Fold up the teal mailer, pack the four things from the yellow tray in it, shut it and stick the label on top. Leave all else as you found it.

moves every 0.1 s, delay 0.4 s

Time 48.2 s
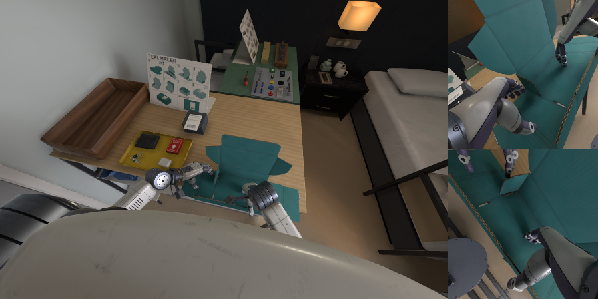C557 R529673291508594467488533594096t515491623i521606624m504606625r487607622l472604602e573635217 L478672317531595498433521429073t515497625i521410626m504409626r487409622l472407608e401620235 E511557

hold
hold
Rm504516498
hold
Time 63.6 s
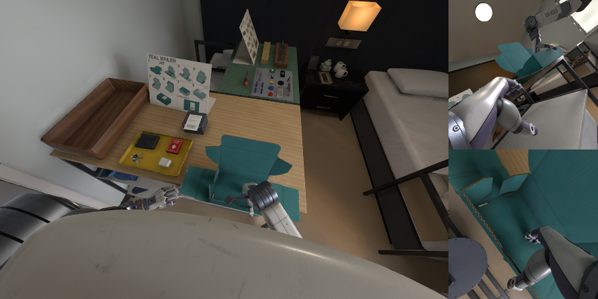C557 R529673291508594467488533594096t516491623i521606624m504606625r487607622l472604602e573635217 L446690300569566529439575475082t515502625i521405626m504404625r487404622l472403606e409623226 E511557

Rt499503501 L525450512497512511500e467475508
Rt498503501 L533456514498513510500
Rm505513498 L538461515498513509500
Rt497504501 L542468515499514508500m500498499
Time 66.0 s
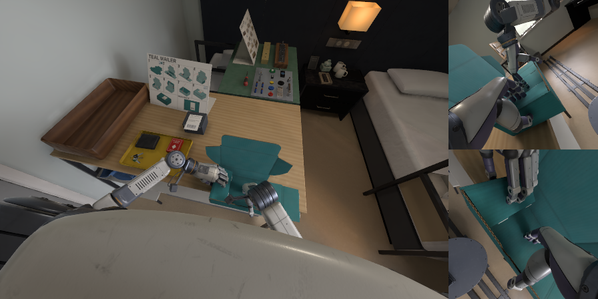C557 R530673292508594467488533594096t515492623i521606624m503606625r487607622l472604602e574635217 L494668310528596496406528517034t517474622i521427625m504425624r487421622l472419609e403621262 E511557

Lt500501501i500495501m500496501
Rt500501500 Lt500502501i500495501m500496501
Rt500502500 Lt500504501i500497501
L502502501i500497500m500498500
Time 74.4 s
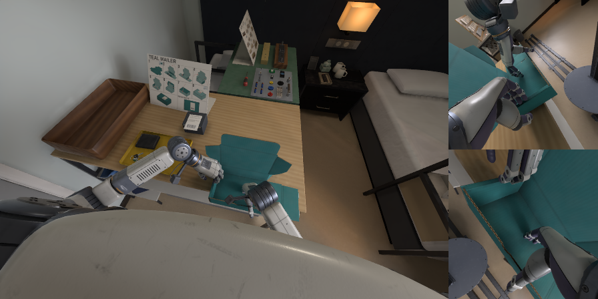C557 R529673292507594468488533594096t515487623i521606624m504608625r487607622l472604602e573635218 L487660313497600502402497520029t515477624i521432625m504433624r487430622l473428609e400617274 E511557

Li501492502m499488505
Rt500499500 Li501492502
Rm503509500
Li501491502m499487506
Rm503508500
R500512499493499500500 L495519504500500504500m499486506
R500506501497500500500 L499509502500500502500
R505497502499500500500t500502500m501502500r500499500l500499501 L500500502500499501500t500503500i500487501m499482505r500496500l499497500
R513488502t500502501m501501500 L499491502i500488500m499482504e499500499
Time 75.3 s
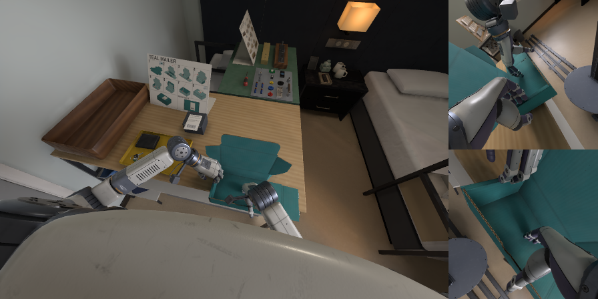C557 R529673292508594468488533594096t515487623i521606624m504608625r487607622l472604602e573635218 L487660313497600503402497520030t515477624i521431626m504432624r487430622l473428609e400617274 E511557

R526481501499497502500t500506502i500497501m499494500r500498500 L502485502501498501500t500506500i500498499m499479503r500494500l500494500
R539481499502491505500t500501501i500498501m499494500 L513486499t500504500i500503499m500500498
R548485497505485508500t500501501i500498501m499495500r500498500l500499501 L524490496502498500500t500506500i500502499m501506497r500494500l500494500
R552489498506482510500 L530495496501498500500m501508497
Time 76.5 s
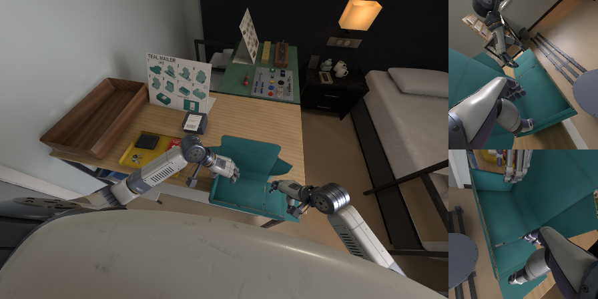C557 R566662291497598482447513584086t516500626i521598626m504602626r488601622l472601604e614613205 L504653310498600505401498515060t515490624i521416626m504415626r487415622l473414610e413623275 E511557

R519510539507483510500t500498499i500499500m500496500r500497500l500501500 L504530499501498499500t500506500i500494500m500494500r500494500l500495498
R506515546507482510500t500505501i500498500m500499500 L501531499501498499500
R498517549507482510500t500502500m500497500r500498500l500499500 L499531500t500506500i500494500m500494500r500494500l499494498
R494517550507482510500t500509501i500497501m500498500r500498500 L499530500e501503488
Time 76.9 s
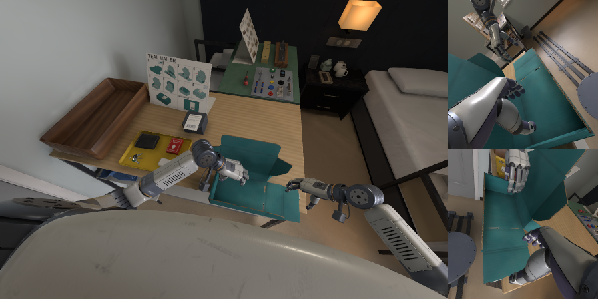C557 R584663298485598490427496568086t515497625i521597626m504599626r488599622l472597606e623604208 L511661309499600506401498512074t515498624i521409626m504409626r487408622l473408608e418626274 E511557

R493517551506483509500t500500499i500498500m500497500r500498500l500499500 L499528500r500496500
R492517551506486507500t500506500i500497500r500497500l500499501 L500525500
R487515545504490505500t500515500i500491500m500495500r500496500l500498501 L498522500l500498499
R479512531t500499500i500498500m500496500 L495521501
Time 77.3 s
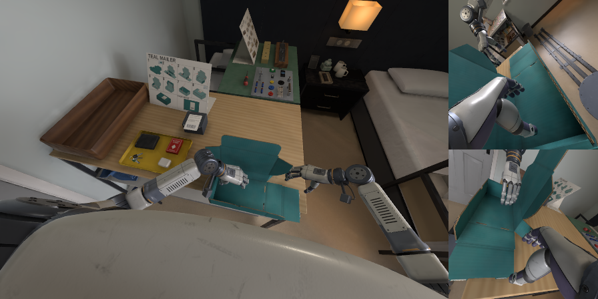C557 R583668314475597493416482551080t515501625i521595626m504596626r488596622l472596606e617613228 L512671309500600507401499510086t515504624i521403626m504403626r487403622l472403606e418627270 E511557

R478508510500500500500t500504500m500498500l500498501 L493518500m500499500
R487504486500507499500t500491499i500503499m500499500l500499501 L493518500i499500500
R499500471500513499500i500502499 Lt501501500m500499501
R507498467499518499500
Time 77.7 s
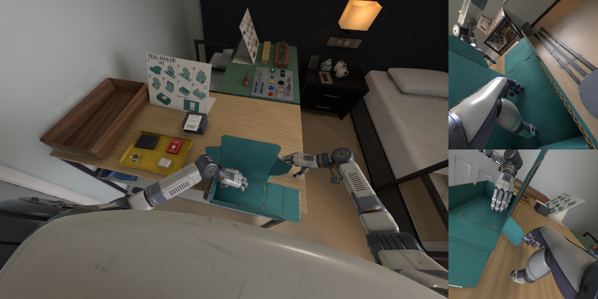C557 R577674332468595494411472537066t515509625i521588626m504592626r488592622l472594607e608617250 L512678310502600508401501510088t514505624i522402626m504403625r487401622l473403606e419628268 E511557

R508499467498520499500t500498500 Lm500499501
R504500466498519498500
R498500464498515499500m503499500 Lt502501500m500498501
R492500462499509499500
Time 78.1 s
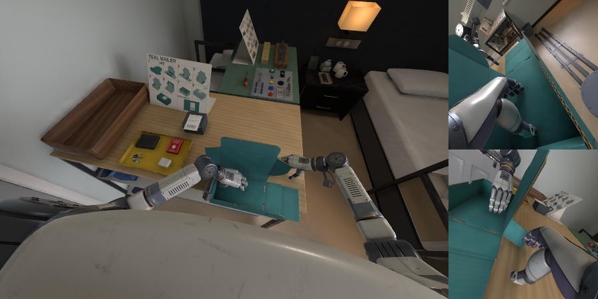C557 R577673323469595500419474553073t515503624i521591625m501591625r488592622l472593608e610619237 L511678310502600508401501510088t514504624i521401626m504402625r487401622l473403606e418628269 E511557

R484501462498506500500m505502500 Lm500497501
R474502464497506500500m506506501 L493518500499500502500i499500499
R464502470497509501500i500501500m506511501
R459501477497513501500m505516502 Lm501495501
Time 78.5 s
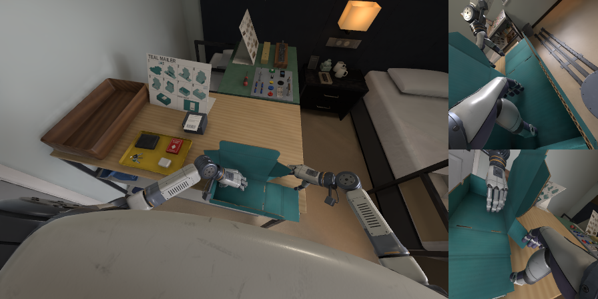C557 R579672312471596506431475568070t515503625i521591625m501585625r487591622l472593608e613616217 L511678310502600508401501510088t514505624i521402626m504403625r487401622l473402606e418628269 E511557

R457501486497516502500m503519502 Li501499500
R458500494496517502500m502513500 Lt501498500m502494501
R459500503497517502500i498501500e456522484 Lt501498500m502494501
R461501512497516501500m502511500e446528492 Li501500500
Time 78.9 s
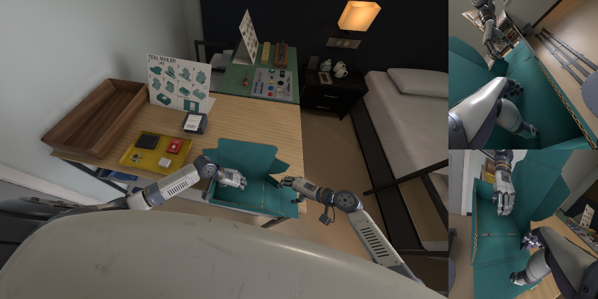C557 R569672300471595507440476577071t515503625i522590626m505587625r488591622l472593608e611614202 L511678311502600509400501510089t515507624i520402625m503404625r487401622l473402606e418628269 E511557

R467502519497515501500 Lt501497501m503493502
R475503521497511501500i494496500m504512500 Li502500501m503494501
R484503519498507501500i492494500 L496517498t501496501
R493504513498503500500i491491501m505515499 Lt500496501m504495501
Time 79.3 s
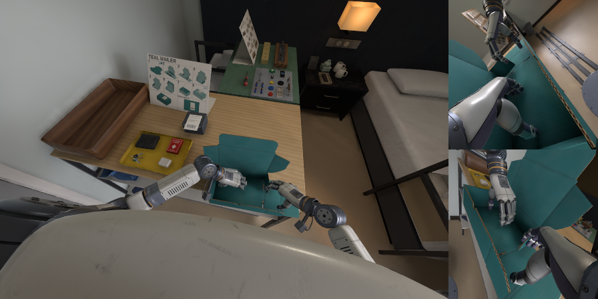C557 R554671298471595511459477588074t515503625i526594625m503589626r488591622l472593608e596620194 L511678311502600509400501509090t515507624i520401625m503402625r487401622l473402606e418628269 E511557

Ri491488501m505517499 Li501501500
Ri492485502m505519499 Lm504497501
R503504506i491483502m505520499 Li501501500m504497501
Ri491482502m505521498 Lm504498501
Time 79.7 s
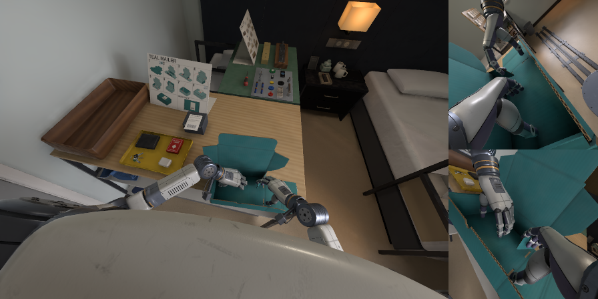C557 R547671303471595513470478593074t515503625i526600624m503585626r488591622l472593608e584626195 L511678311502600509400501509091t515506624i521401626m503400625r487401622l473402606e419628269 E511557

Ri491480502m506522498 Li501502500
Ri490479501m506523497 Lt500495501m505498501
Ri490478501m506525497
R504504505i490476501m507526497 Li501502501m505498501
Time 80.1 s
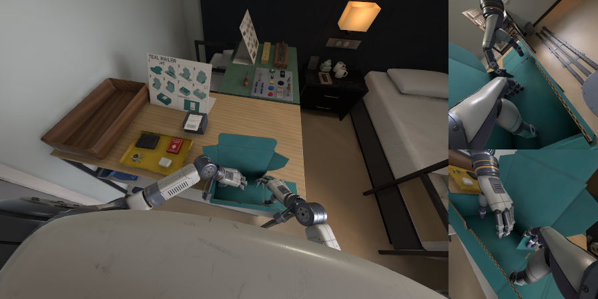C557 R547671303471595513470478593074t515503625i526599624m503585626r488591622l472593608e584626195 L511678311502600509400501509091t515506624i521401625m503400625r487401622l473402606e419628269 E511557

R515504495i490476501m507528497 Lm505499501
R529504484i490475500m507529496 Lt500494501i500502501
R544504484i490475500m508530496
R550504491i492477499m508528495e542477493
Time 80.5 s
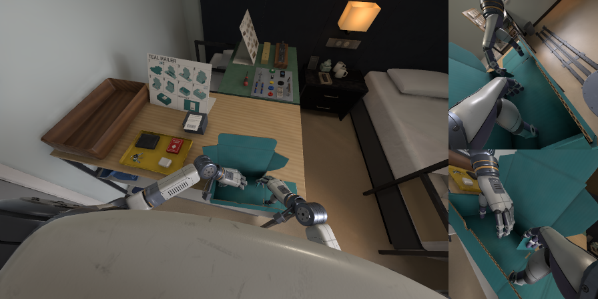C557 R547671303471595513470478593072t515503625i525597624m503584625r488591622l472593608e584626195 L511678312502600509400501509091t515506624i522401625m504400625r487401622l473402606e419628269 E511557

R552501491499497499500i494481499m509523496e545473496 Lm503500501
R551500483499495497500i495491499m509511497 Lt499493501m503501501
R546497471500493494500i502511502m498488503
R537497460500492493500i505518502m494481504 Lt499492501m502501501
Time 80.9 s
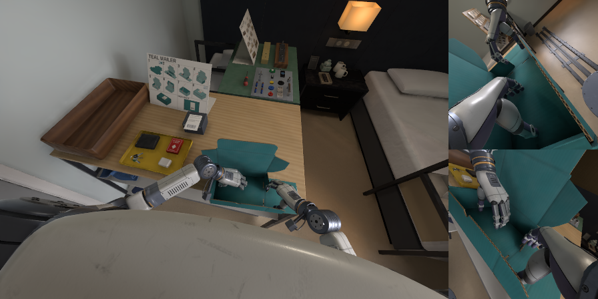C557 R562671296471595513470478593074t515503625i516574625m506609623r488591622l472593608e595618189 L511678311502600509400502509091t516507624i522402626m505400625r487401622l473402606e418628268 E511557

R520499451500491493500i506517501m493480504e520453470 Lt499492502m502501502
R504500447500491493500i505510499m496487501 Lt499491502m501502502
R493502444500491493500
R489502445500492493500 Li500501500
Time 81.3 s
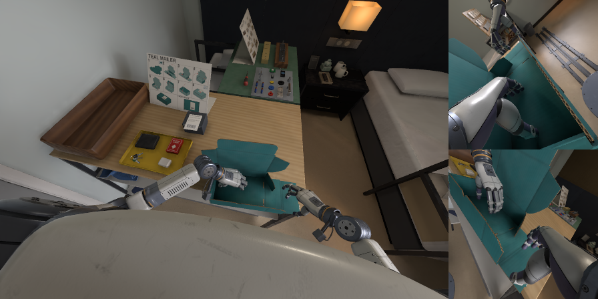C557 R579670284477597511461481590074t515503625i517584626m506600625r488591622l472593608e611603184 L511678311502600508400502509091t516507624i521402626m505400625r487401622l473402606e418628268 E511557

R481502453501492493500 Lt499490501i500501500
R471502464501492493500 Lt499493501m500501500
R462501486500492494500e468512482 Lt500490502i500504501m500502500
R462501507500493495500e462532491 Lt500488502m500503500
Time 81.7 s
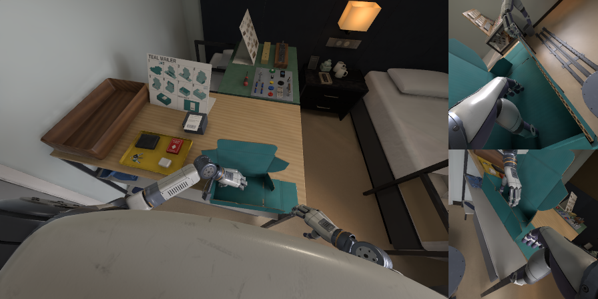C557 R577671263485598510449484585073t515503625i521591625m504591625r488591622l472593608e613588172 L511678311502600509400502509091t515507624i521402626m505400625r487401622l473402606e418628268 E511557

R479499526500495497500 Lt500491502
R499498533 Li501503501
R512498536
R512499536 Li501504501
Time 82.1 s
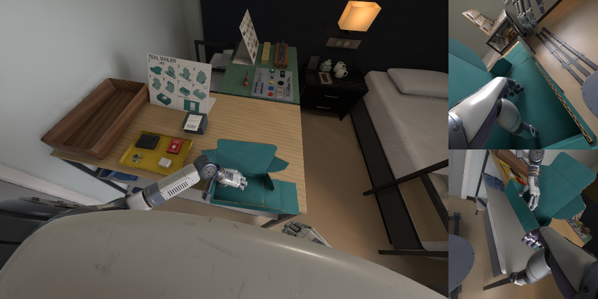C557 R566671257491599510441487580073t515503625i521591625m504591625r488591622l472593608e603589165 L511678311502600508400501510091t515506624i520402625m504400625r487401622l473402606e418628269 E511557

R504499538499498501500 Lt501489502i501505501
R497499539499495501500e507528534
R489500538499490503500e510527539
R484501535499487504500m500501500
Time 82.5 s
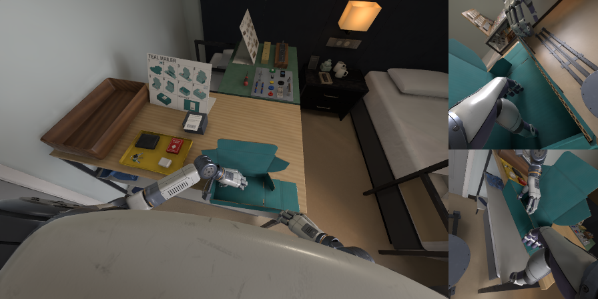C557 R566670270492599510439487578073t515503625i521591625m504591625r488591622l472593608e603599172 L511678310502600508400501510090t514507624i520402626m504401625r487401622l473402606e418628268 E511557

R478502529499484505500
R473502522498483505500m500502500
R471502512498484505500
R473501504498486505500i500502500
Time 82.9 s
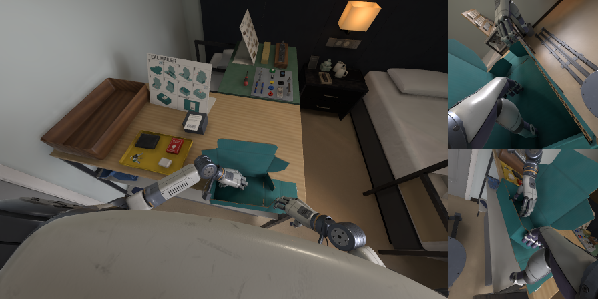C557 R562670283488599507429486569072t515503625i521591625m504589625r488591622l472593608e607609186 L511678311502600508401501510090t514506624i519402626m504401625r487401622l473402606e418628269 E511557

R478501497498491503500
R483501495499495502500i500502500
R490501497i501502500
R496501499
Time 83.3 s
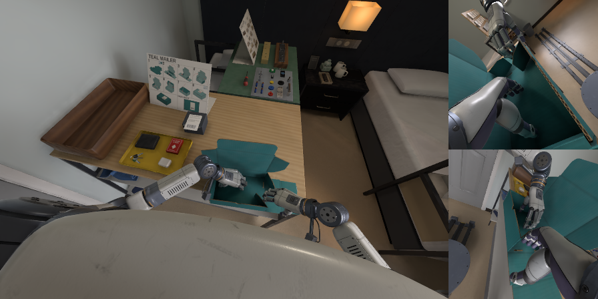C557 R551670286481598502418483554072t515503625i521590625m504591625r488591622l472593608e609615199 L511678310502600508401501510090t515506624i520402626m504401625r487401622l473402606e418628268 E511557

R503500501502506500500
R508499501504514499500
R510498500507519499500e482494464
R511497499507520499500
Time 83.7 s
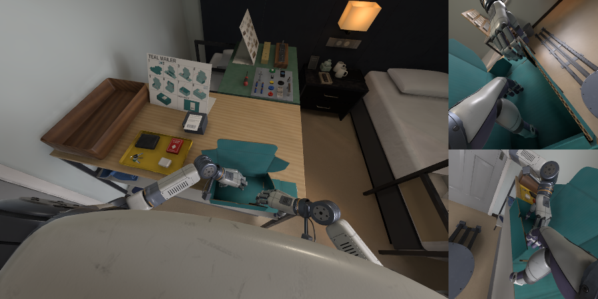C557 R548670285480598501417482553073t515503625i521591625m504591625r488591622l472593608e608616200 L511678311502600508401501510090t515506624i520402626m504401625r487401622l473402606e418628269 E511557

R515494499506517499500i500499500
R521491499505514499500
R529486494503508499500
R533483489i500499500
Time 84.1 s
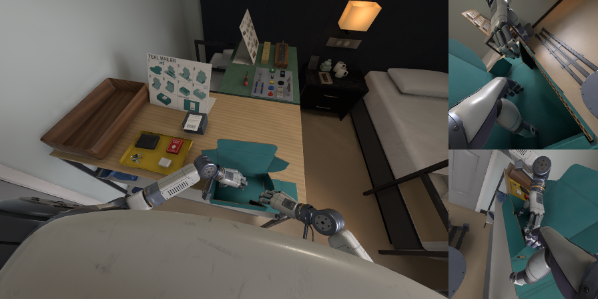C557 R551669284482598512429478567074t515503625i521592625m504591625r488591622l472593608e603614189 L511678311502600508401501510090t515506624i520402626m504401625r487401622l473402606e418628269 E511557

R525486491
R512494497500500500500
hold
hold
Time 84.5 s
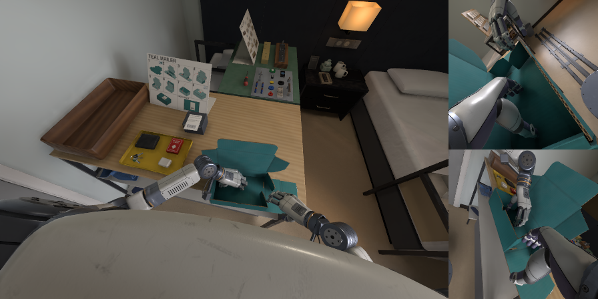C557 R562663281485597519438476574073t515503625i521591625m504591625r488591622l472593608e605606180 L511678311502600508401501510090t515506624i520402626m504401625r487401622l473402606e419628269 E511557

hold
hold
hold
R511507514497498502500t500497500i500503500m500503500r500503500l500503499e509505515 L495519499
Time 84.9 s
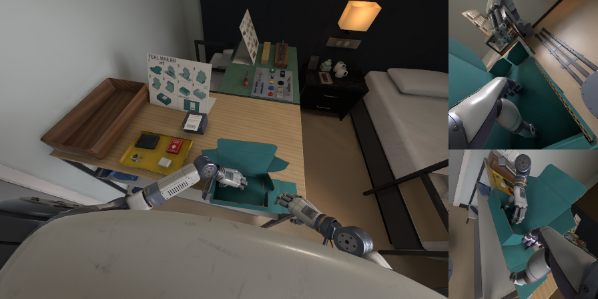C557 R563662281485597519438476574073t515503625i521591625m504591625r488591622l472593608e608602179 L511678310502600508401501510090t515506624i520402626m504401625r487401622l473402606e419628268 E511557

R523514526494497504500t500494500i500506500m500506500r500506500l500505498e519509532 L495521499
R532519535493496505500e524512544
R531519537492496505500t500495500i500505500m500505500r500505500l500504498e519514545 L495521500
R519517540493496505500t500496500i500504500m500504500r500504500l500503498 Lt501488502
R505515541493497505500t500496500i500504500m500504500r500504500l500503498
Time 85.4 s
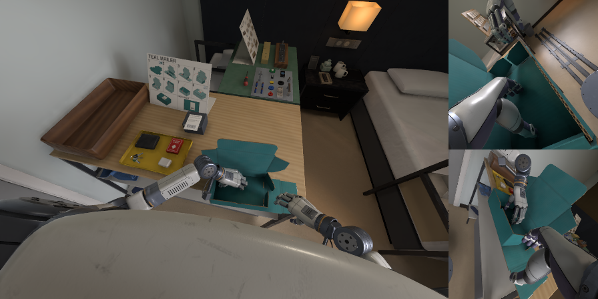C557 R567665285482597516437477574078t515500625i521593625m504594625r488594622l472595607e611604185 L511678311502600508400501510090t514506624i519402626m504401625r487401622l473402606e419628269 E511557

R489511531494500504500
R479507517495503503500l499504498
R471503502497508502500
R467501495498511502500
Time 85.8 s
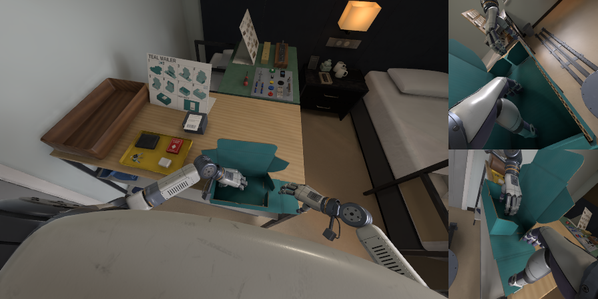C557 R574670296476597507435479573089t515494625i521599625m504599625r488599622l473597606e615611202 L511678311502600508401501510090t515506624i520402626m504401625r487401622l473402606e418628269 E511557

R465500495498514501500
R464500501498514501500
R467500508498514501500
R471501514498513501500i500501500
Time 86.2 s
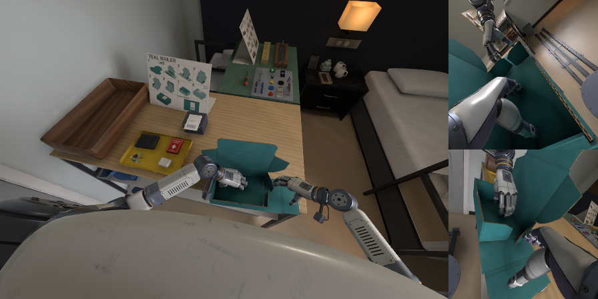C557 R564672300472596503442481579093t515493624i521601625m504601625r488601622l473599605e610615204 L511678311502600508401501510090t515506624i520402626m504401625r487401622l473402606e418628269 E511557

R478501516498510501500
R484501515499507501500
R492501511
R497501507m501502500
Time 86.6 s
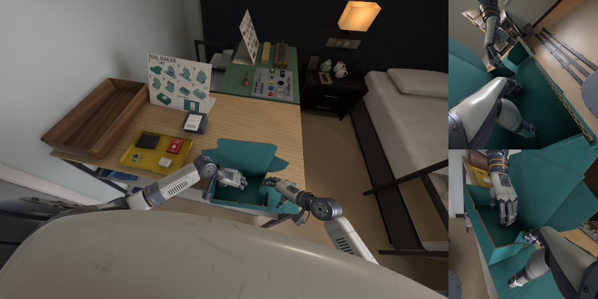C557 R553672301472596506455482587093t515493624i521600625m504601625r488601622l473599605e598622200 L511678311502600508400501510090t514506624i520402626m504401625r487401622l473402606e418628269 E511557

hold
R503501501
R515501491m500502500e508491487
R530501481e521481478
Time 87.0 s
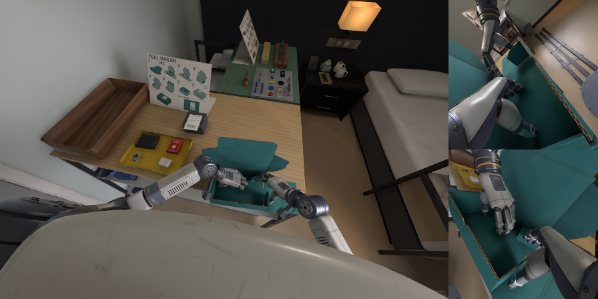C557 R547672305471596507463482591093t515493624i521602625m504600625r488601622l472599605e591626201 L511678311502600508400501510090t514506624i520402626m504401625r487401622l473402606e418628269 E511557

R543501483e532476481
R548502493499501499500t500501500i500498500r500498500l499500500e536477493
R544501509495502495500t500507502i500495501m500498500e526489510
R535500520491502491500t500504500i500495500m500496500r500497500l500498501e515501523
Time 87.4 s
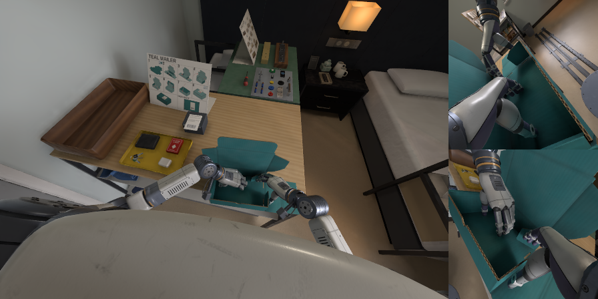C557 R551672302471596507463482591094t515493624i521602625m504601626r488601622l472599605e594623197 L511678311502600508400501510090t515506624i520402626m504401625r487401622l473402606e419628269 E511557

R526498527488502487500m500495500r500497500
R522498528486503485500t500500499i500497500m500495500r500496500l500497501
R521498529485503484500t500502499i500497500m500495500r500496500
R521499529486503484500t500503500i500496500m500495500r500496500l500497501
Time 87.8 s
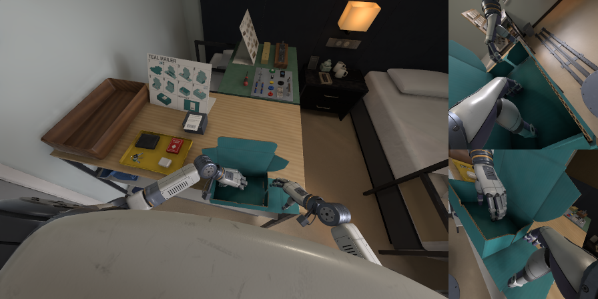C557 R568672301477597503464488592086t515497625i521597626m504600625r488599622l472598606e604618199 L511678311502600508400501510090t514506624i519402626m504401625r487401622l473402606e418628269 E511557

R520499528487503485500t500504500m500495500r500496500
R516500524488503487500t500505501m500499500
R511500517492502492500t500517501i500493501m500496500
Rt500504500i500498500m500499500
